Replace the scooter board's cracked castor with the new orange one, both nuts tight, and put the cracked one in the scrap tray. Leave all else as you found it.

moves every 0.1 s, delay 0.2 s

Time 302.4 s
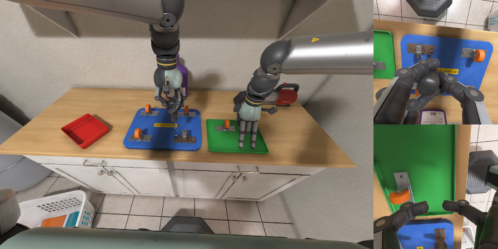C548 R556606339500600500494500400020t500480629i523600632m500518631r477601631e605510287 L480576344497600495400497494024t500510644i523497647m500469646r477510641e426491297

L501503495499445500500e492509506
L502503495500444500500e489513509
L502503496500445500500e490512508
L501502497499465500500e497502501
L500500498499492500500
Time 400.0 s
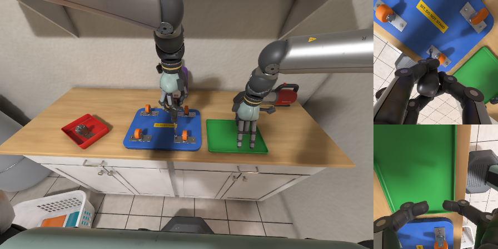C548 R554606340499600499495499400020t500480629i523602629m500518631r477599632e603509288 L485577345501600505589497545024t500510644i523497647m500468646r477511640e429485291

L498503494500557500500e493503502
L497503493500558500500e495501501
L496503494499558500500e500497496
L495503495499557500500e505494493
L495503496500553500500e506494493
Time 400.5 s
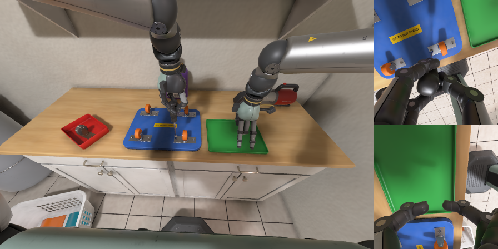C548 R554606340499600499495499400020t500480629i523602629m500518631r477599632e603509288 L485577342504600502582498443024t500510644i523497647m500468646r477511640e425485290

L496502497e504497497
L498500498499503499500e501500501
L499498499499495499500e500501502
L499496499500495500500
L500496499500483500500
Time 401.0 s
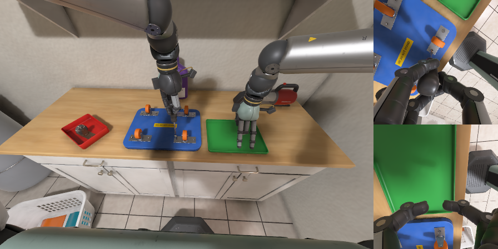C548 R554606340499600499495499400020t500480629i523602629m500518631r477599632e603509288 L484577341505600499541497409024t500510644i523497647m500469646r477511640e427482286

L502497500500467500500e493512514
L503499502500456500500
L502500503500449500500
L501499503500445500500
L501499503500445500500
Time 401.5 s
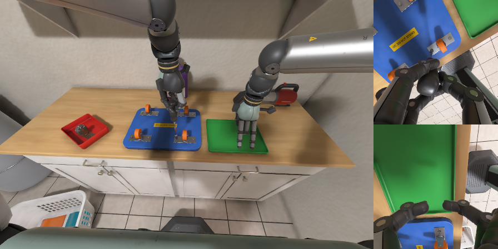C548 R554606340499600499495499400020t500480629i523602629m500518631r477599632e603509287 L485576342504600501582497443024t500510644i523497647m500469646r477511640e424485290

L500499503500445500500
L499499503501446500500
L498500503500446500500e506505507
L497500503500445500500
L496499502500446500500e506505506
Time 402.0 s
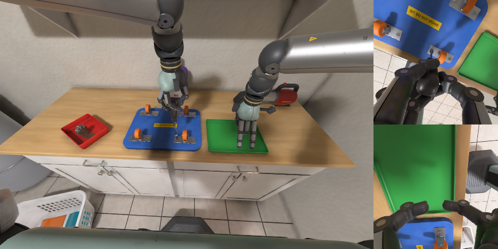C548 R554606339499600499495499400020t500480629i523602629m500518631r477599632e603509287 L485576345501600505591497541024t500510644i523497647m500469646r477511640e424490296

L495499501500446500500e507501503
L495499501500444500500e509498500
L495499500500445500500e507499501
L494499499500445500500e506499500
L494499498500445500500e504500500
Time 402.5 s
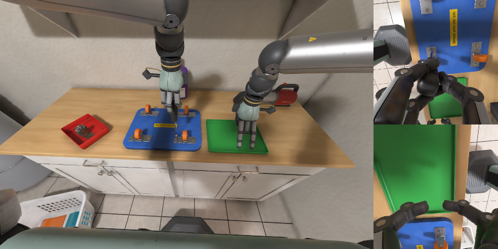C548 R554606339499600499495499400020t500480629i523602629m500518631r477599632e603509287 L483577346497600503512497599024t500510644i523497647m500469646r477511640e426491297

L495499497500445500500e503500500
L495499496500446500500e502500500
L496499495500446500500e499501501
L496499494500445500500e497502502
L497499494500445500500e496503502
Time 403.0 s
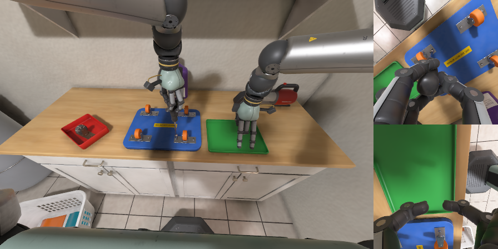C548 R554606339499600499495499400020t500480629i523602629m500518631r477599632e603509287 L480576345495600499421497562024t500510644i523497647m500469646r477511640e427490297

L498499494500445500500e496501500
L500499494500446500500e494503502
L501499494500445500500e494502501
L501499494500446499500e493504502
L501498495500449499500e494502500
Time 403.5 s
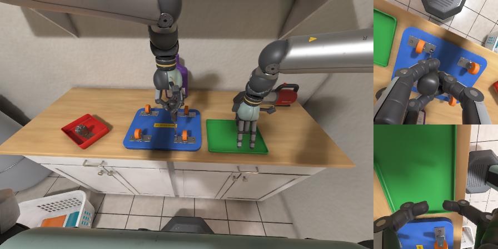C548 R554606340499600499495499400020t500480629i523602629m500518631r477599632e603509287 L480577343498600495407497464024t500510644i523497647m500469646r477511640e424491297

L501499497500468500500e498500499
L500499498500488500500
hold
hold
L499501499
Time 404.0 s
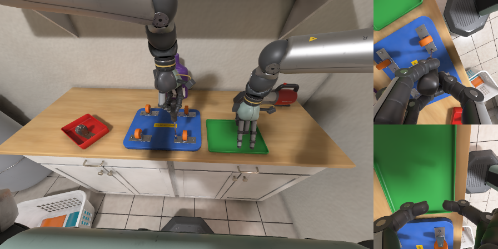C548 R554606340499600499495499400020t500480629i523602629m500518631r477599632e603509287 L481576341502600495443497418024t500510644i523497647m500469646r477511640e422491297

L499502499
L499503498
L499504498501502500500
L499503499501511500500
L498501501500523500500
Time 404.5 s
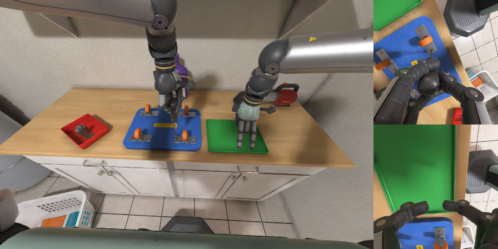C548 R554606340499600499495499400020t500480629i523602629m500518631r477599632e603509287 L481578341502600495442497418024t500510644i523497647m500469646r477511640e421492297

L497499502500539500500e512492495
L497499503500552500500
L498500504500557500500e517488491
L499500504500559500500e519488490
L500499503500558500500e518489490
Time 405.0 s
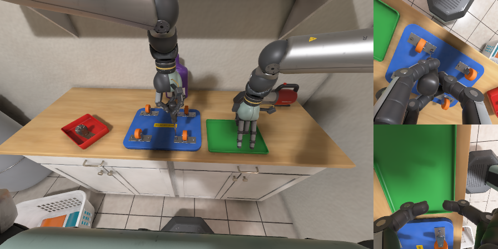C548 R554606340500600499495499400020t500480629i523602629m500518631r477599632e603509287 L480578343499600495404497472024t500510644i523497647m500469646r477511640e424489295

L501499504500559500500
L502500503500558500500e509499499
L503500503500558500500e500506507
L503500502500558500500e496508510
L503500501500558500500e497506507
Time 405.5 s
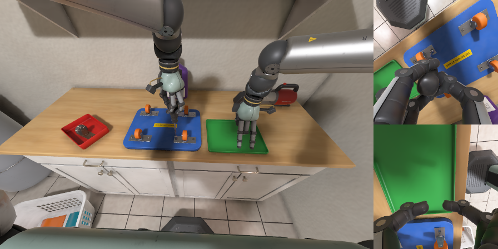C548 R554606340499600499495499400020t500480629i523602629m500518631r477599632e603509287 L481578346495600499431498573024t500510644i523497647m500469646r477511640e432484290

L504499499500560500500
L505499498500559500500e499501500
L505499496501559500500e497501501
L504500496500558500500e495501501
L502500496500560500500e497498498
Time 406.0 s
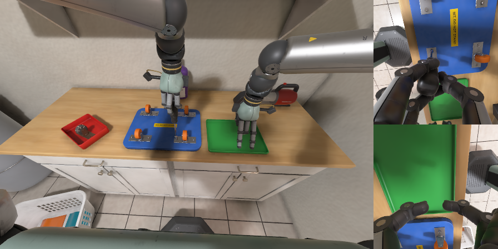C548 R554606340499600499495499400020t500480629i523602629m500518631r477599632e603509287 L483578346497600503533498594024t500510644i523497647m500469646r477511640e431486292

R499499499 L501499495500554500500e495500499
L500498496e495503502
L500496498500502499500e499503503
L499494500500495499500
L499493500500495500500
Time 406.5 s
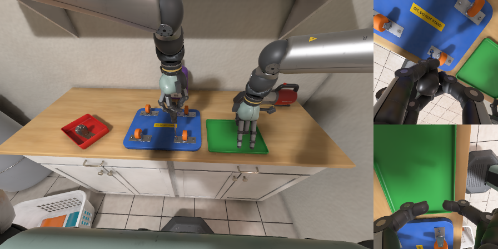C548 R554606340499600499495499400020t500480629i523602629m500518631r477599632e603509287 L485578345500600505591498541024t500510644i523497647m500469646r477511640e428485291

L498495500500482500500
L498498501500467500500
L497500502500458500500
L496500502500455500500
L495499501500453500500
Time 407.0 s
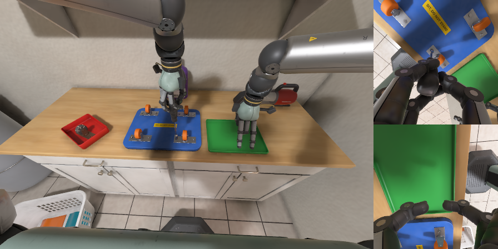C548 R554606340499600499495499400020t500480629i523602629m500518631r477599632e603509287 L484576346499600504570498571024t500510644i523497647m500469646r477511640e428487292

L495499499500453500500e504505506
L495499499500454500500e504503504
L496499498500452500500e502506507
L495499498500452500500e502503504
L495499498500452500500e502502502
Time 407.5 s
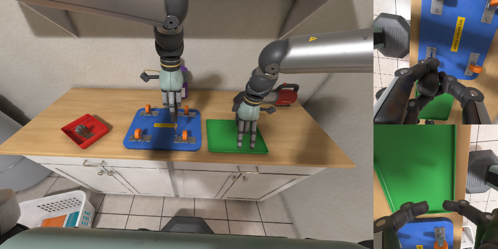C548 R554606339499600499495499400020t500480629i523602629m500518631r477599632e603509287 L482577346496600502490498599024t500510644i523497647m500469646r477511640e428490296

L495499497500452500500e502500500
L496499496500456500500e500502502
L497498496500472500500e500502503
hold
L499500499500499500500
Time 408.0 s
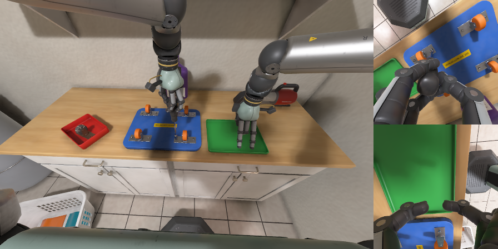C548 R554606339499600499495499400020t500480629i523602629m500518631r477599632e603509287 L480577345496600498419497558024t500510644i523497647m500469646r477511640e427491297

L500500499
hold
hold
L500499498
L500500498
L500501499
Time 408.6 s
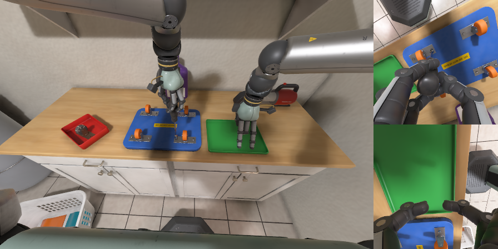C548 R554606339499600499495499400020t500480629i523602629m500518631r477599632e603509287 L480577345496600498417497556024t500510644i523497647m500469646r477511640e427491297

L499503499
L499504499500502500500
L499503499500511500500
L500503500500521500500
L501503501500527500500
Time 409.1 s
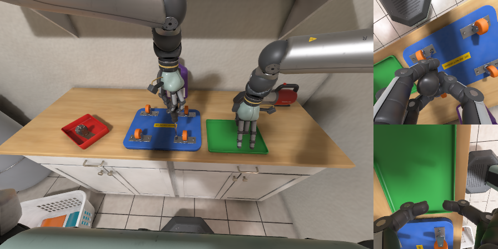C548 R554606340499600499495499400020t500480629i523602629m500518631r477599632e603509287 L481578345496600498419498558024t500510644i523497647m500469646r477511640e427492298

L501503501500530500500
L501503500500531501500e508495495
L501503499500532501500
L501503499500534500500
L502503499500536500500
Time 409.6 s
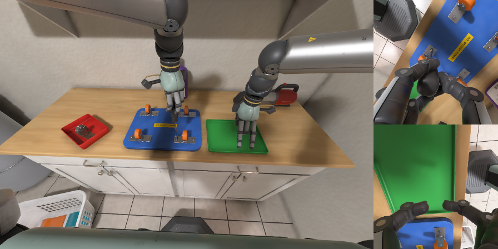C548 R554606340499600499495499400020t500480629i523602629m500518631r477599632e603509288 L482578346495600501459498591024t500510644i523497647m500469646r477511640e429489296

L501503499500537500500
L501503499500535500500e506494494
L500503499500523500500
hold
hold
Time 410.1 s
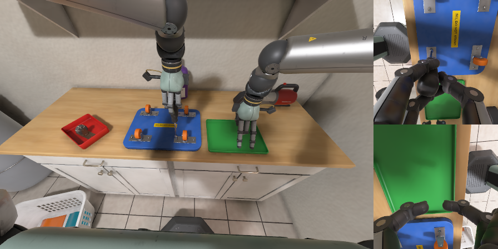C548 R554606340499600499495499400020t500480629i523602629m500518631r477599632e603509288 L483578347497600503520498598024t500510644i523497647m500469646r477511640e431486292

hold
L500503498500511500500
L501503498500523500500e498504505
L501503497501527500500
L500503498501526500500
